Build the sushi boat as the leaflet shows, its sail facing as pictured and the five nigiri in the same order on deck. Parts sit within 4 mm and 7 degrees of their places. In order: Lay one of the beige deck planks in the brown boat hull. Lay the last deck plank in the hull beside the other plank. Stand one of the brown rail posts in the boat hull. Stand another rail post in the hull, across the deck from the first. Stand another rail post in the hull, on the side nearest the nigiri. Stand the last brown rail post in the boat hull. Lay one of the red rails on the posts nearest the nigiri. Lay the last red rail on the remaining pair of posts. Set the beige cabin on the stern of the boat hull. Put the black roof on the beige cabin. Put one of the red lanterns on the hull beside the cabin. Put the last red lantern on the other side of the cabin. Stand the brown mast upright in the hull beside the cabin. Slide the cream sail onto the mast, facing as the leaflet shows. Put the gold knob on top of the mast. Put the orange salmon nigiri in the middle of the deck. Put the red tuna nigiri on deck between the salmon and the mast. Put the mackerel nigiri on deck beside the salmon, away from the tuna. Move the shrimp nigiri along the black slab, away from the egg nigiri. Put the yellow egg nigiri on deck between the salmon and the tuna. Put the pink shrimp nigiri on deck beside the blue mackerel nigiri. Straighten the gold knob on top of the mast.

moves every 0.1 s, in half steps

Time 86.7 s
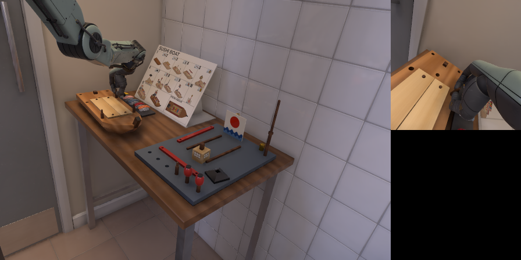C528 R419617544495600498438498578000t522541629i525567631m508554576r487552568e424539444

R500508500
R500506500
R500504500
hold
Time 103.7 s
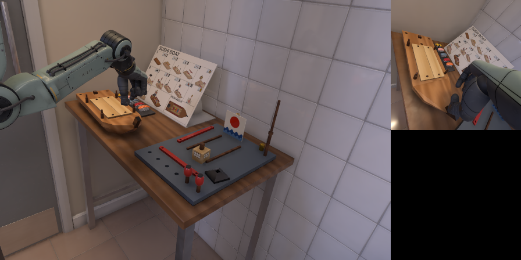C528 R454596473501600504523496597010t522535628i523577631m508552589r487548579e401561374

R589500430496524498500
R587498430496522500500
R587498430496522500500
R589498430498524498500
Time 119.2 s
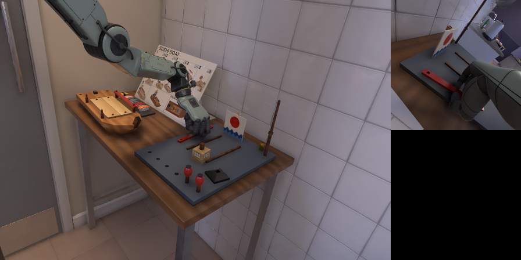C528 R514629485500600500573500432002t522540628i524570630m508552581r487549572e444537438

R500460500500492500500
R498446498498486500500i501495498m500501497r500501497
R498440498498484500500
R496436500500482500500
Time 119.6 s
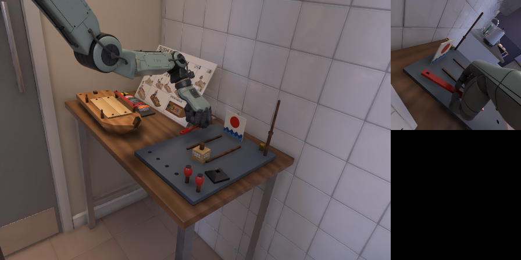C528 R514618485500600500579499439003t522540628i525569630m508553577r487550568e440543431

R480438502500478500500t501504498m500501499r500502499
R457442506498472500500
R437450510498470500500
R414464516500468500500
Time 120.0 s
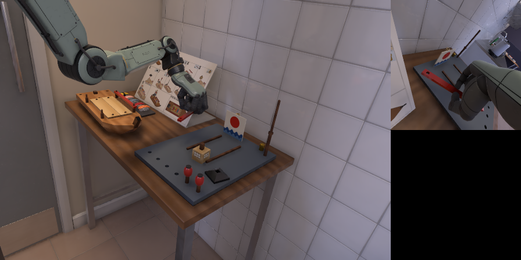C528 R506605486501600499590499456003t523540628i525569630m508554576r487552567e431550423

R398478518500466500500
R392486520498466500500
R390492520498468500500
R390494518500470500500
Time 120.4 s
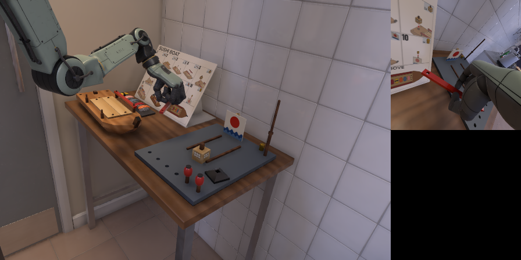C528 R483601491502600499598498480003t523540628i525569630m508554576r487552567e419556414

R390494518500470500500
R390492520500468502500
R390492520500468502500
R390494520500468500500
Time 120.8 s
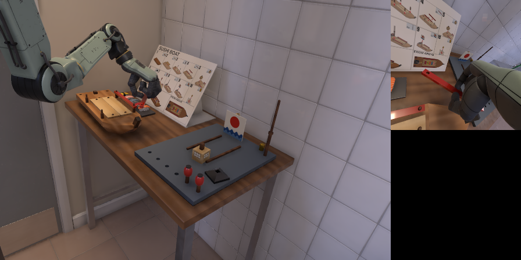C528 R459599495503600500600497503003t523540628i525569630m508554576r487552567e412558407

R390494518500468502500
R390492518500468502500
R390492518500470502500
R390492520500470502500
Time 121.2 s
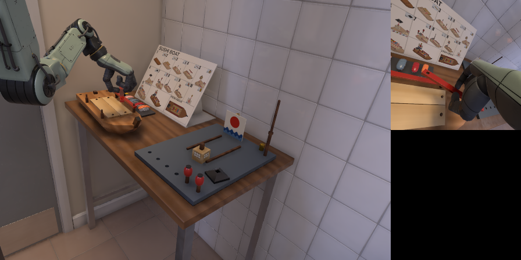C528 R434597499504600500596496527003t523540628i525569630m508554576r487552567e407559403

R390494520500468500500
R390500520500466500500
R404516517500466502500
R437544510500468502500
